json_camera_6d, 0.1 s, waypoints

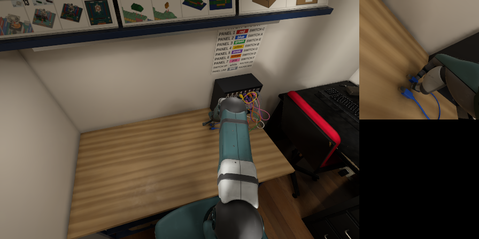R 231 28 1184, 18 64 75, -9 -75 66, 3, tips 15 33 124, 16 57 127, 6 43 74. Base. Head -15 49. Camera 1725, 0 -66 -75
{"arm": {"position": [0.231, 0.028, 1.184], "rotation": [-0.980, 0.186, 0.077, -0.090, -0.748, 0.658], "gripper": 0.003, "thumb": [0.015, 0.033, 0.124], "index": [0.016, 0.057, 0.127], "middle": [0.006, 0.043, 0.074]}, "base": [0.000, 0.000, 0.000], "head": [-0.259, 0.850]}

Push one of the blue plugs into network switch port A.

{"arm": {"position": [0.230, 0.029, 1.184], "rotation": [-0.981, 0.180, 0.070, -0.090, -0.747, 0.659], "gripper": 0.001, "thumb": [0.015, 0.036, 0.123], "index": [0.016, 0.052, 0.125], "middle": [0.006, 0.043, 0.072]}, "base": [0.000, 0.000, 0.001], "head": [-0.258, 0.850]}
